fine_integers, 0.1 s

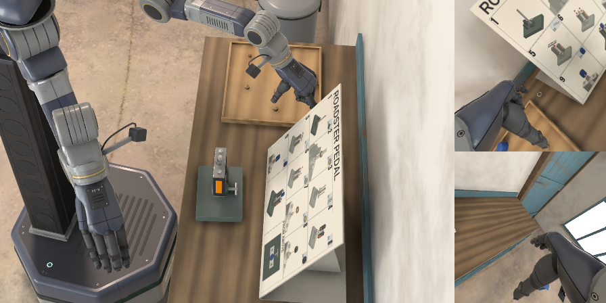R 341 -500 312, 0 0 -100, 57 -82 0, 96, tips 15 -12 123, 21 106 124, 4 106 125, -13 107 122, -28 104 102. L 584 108 78, 0 0 -100, -97 23 0, 72, tips 16 13 123, 15 -106 123, 6 -43 74, -10 -40 66, -21 -39 59. Base. Camera 715 -1166 1524, -14 60 -79, 97 25 1
34118,-50005,31206,-29924,-9464,36,9600,1497,-1196,12309,2110,10564,12424,396,10617,12530,-1253,10668,12163,-2814,10436,10223,58410,10843,7849,-19529,24570,15,7199,1555,1260,12291,1537,-10556,12340,616,-4321,7399,-989,-4005,6552,-2120,-3902,5916,0,0,0

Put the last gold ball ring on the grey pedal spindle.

34094,-50002,31215,-29925,-9464,35,9600,1493,-1192,12310,2112,10562,12425,394,10616,12531,-1256,10666,12164,-2816,10434,10224,60225,10159,6695,-20188,24291,-270,5291,1555,60,12491,1537,-8656,12040,614,-4322,7411,-994,-4019,6600,-2064,-3913,5902,0,1,-1
